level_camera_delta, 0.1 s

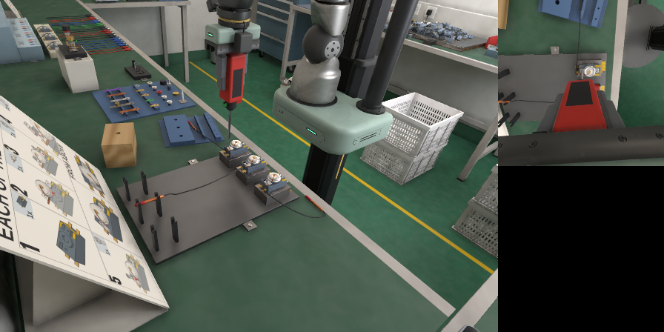R -19 270 678, 0 100 0, 78 0 63, 42. Base. Camera 503, 5 60 80, 100 -8 0

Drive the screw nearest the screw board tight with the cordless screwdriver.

R470490501500505500478
